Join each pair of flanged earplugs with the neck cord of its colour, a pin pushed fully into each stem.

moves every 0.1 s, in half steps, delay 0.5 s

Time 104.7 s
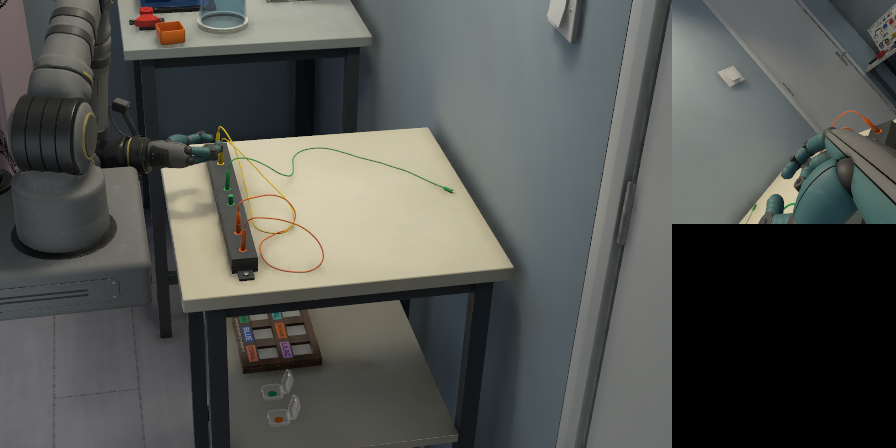C532 R458716664585497552552490415010t514523590i515556592m505537562e412646655

hold
hold
hold
hold
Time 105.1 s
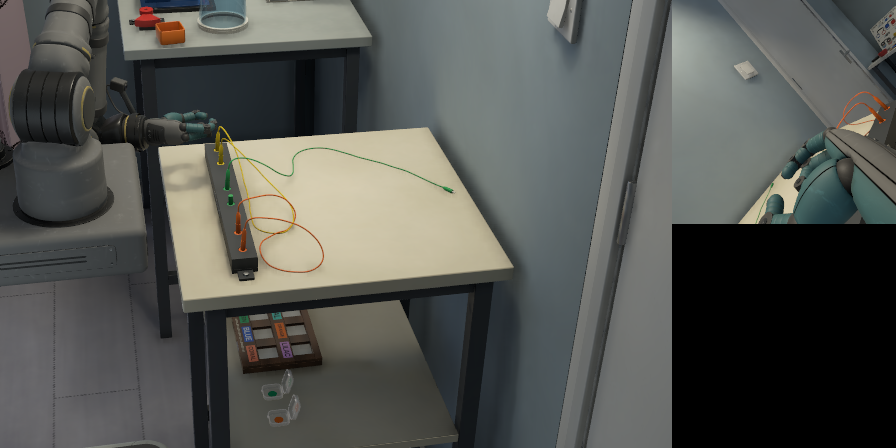C532 R455717681585497552552490415010t514523590i515556592m505537562e409646669

hold
hold
R518490513493494502500
R537480530484488505500
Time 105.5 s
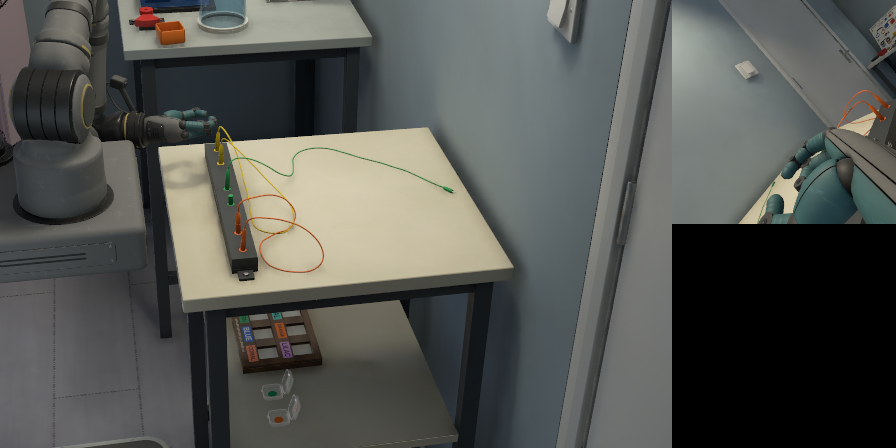C532 R455716682585497552552490415010t514523590i515556592m505537562e408646672

R566470549471480508500
R586466559459474512500
R608470556450466513500
R621476546444462515500
R634490525440458517500
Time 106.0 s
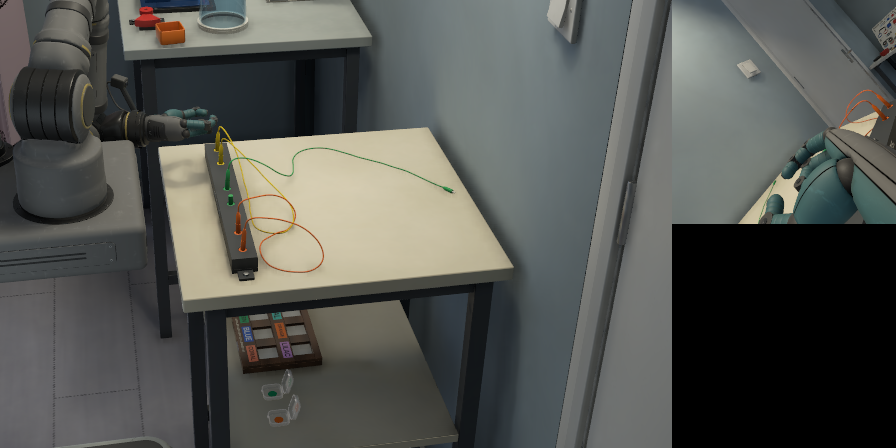C532 R457715684584500554554488417010t514523590i515556592m505537562e409644671

R638500506438456519500
R640512487437456517500
R639518472437456517500
R637524461437456517500
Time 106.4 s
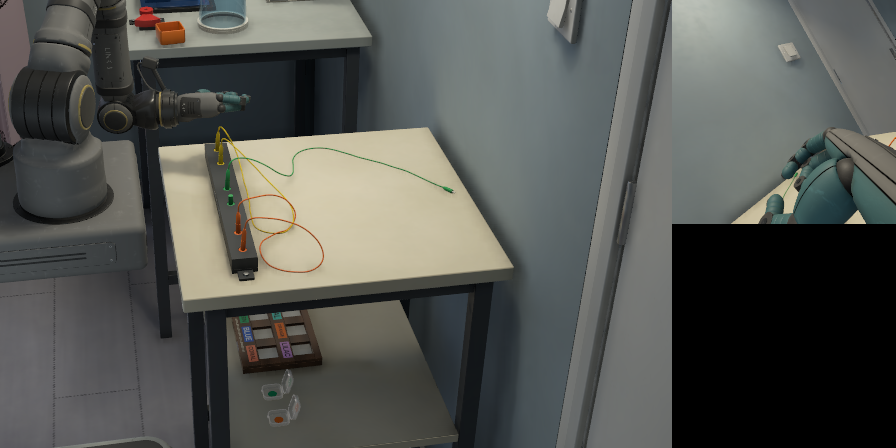C532 R473711694573520565568473432010t514523590i515555592m505537562e414636663

R636528452438458519500
R635530447440458517500
R633532443440460517500
R632534441440460517500
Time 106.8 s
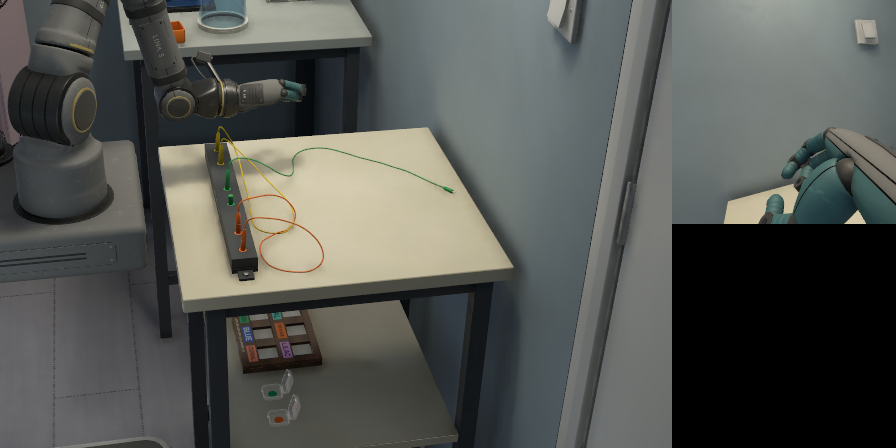C532 R492713696556547568583462459010t514523590i515555592m505537562e420631656

R626534442440460517500
R608530446449468514500
R586522455460474510500
R566516465470480507500
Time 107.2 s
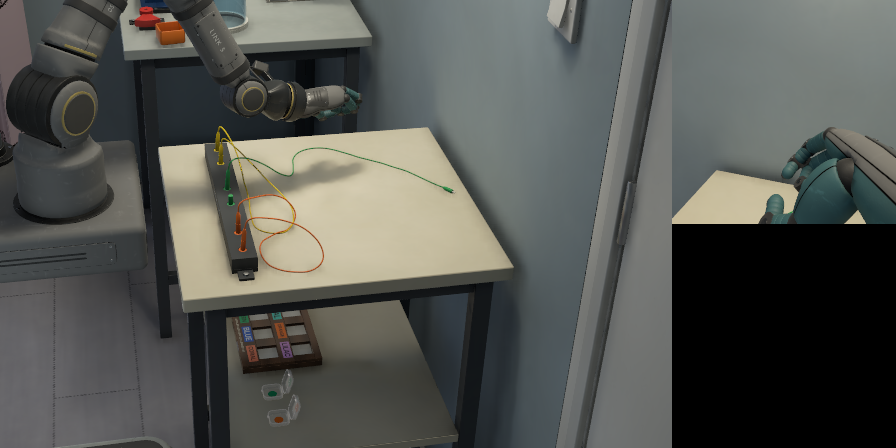C532 R516719688532577556593463498010t514523590i515555592m505537562e434631648

R560512470475482506500e550534453
R572514467472480507500e541550496
R590520457463474510500e542584544
R595526457454472511500e547612558
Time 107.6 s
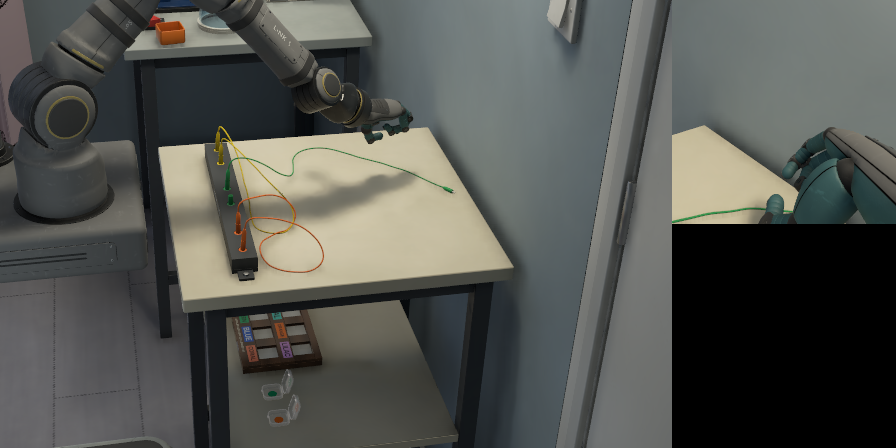C532 R534725679515593534593475527010t514523590i515555592m505537562e448637639

R586526459456474512500
R560520470466480509500
R533512482479488504500
hold
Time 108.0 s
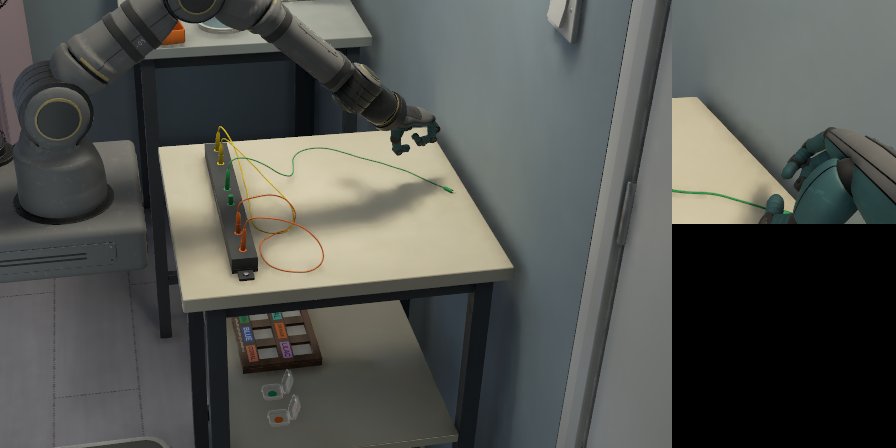C532 R544727674509597523590482539010t514523590i515555592m505537562e454641634

hold
hold
hold
hold
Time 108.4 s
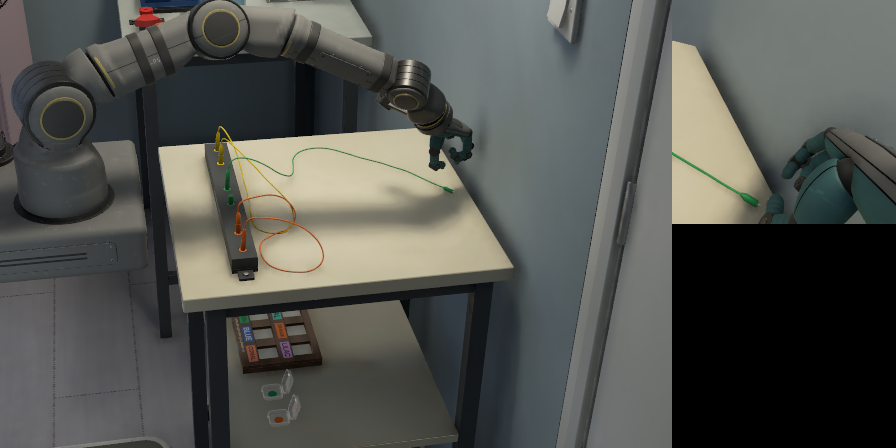C532 R557732667501600501584499554010t514523590i515555592m505537562e462660641

hold
R500498500
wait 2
R499514502500498500500
R498530503500496500500
R498548503502494501500
R498556503502494501500
R499550502
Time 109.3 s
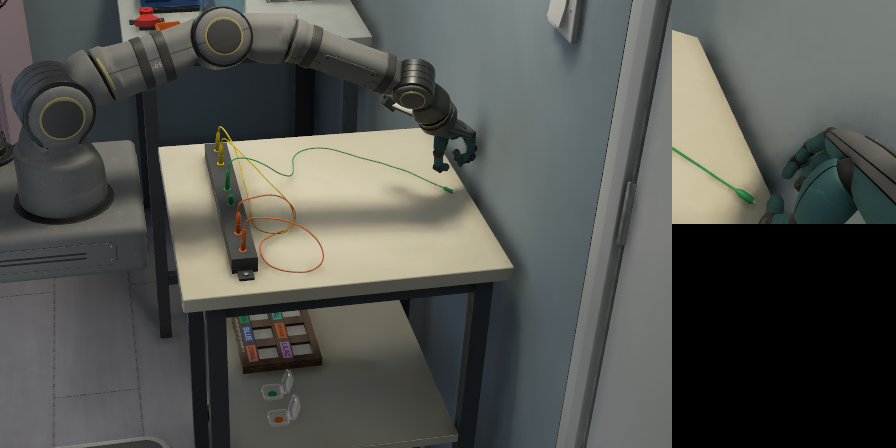C532 R558732667501600498583500556010t514523590i515555592m505537562e463664641

R499538502500496500500
R500526500
R500516500
hold
